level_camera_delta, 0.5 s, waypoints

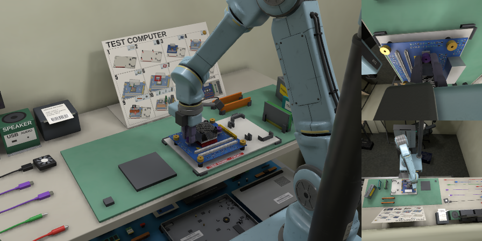R 17 559 863, 0 100 0, -64 0 77, 17. Base. Camera 625, -1 50 86, 100 2 0

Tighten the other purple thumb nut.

R492500499500626501490
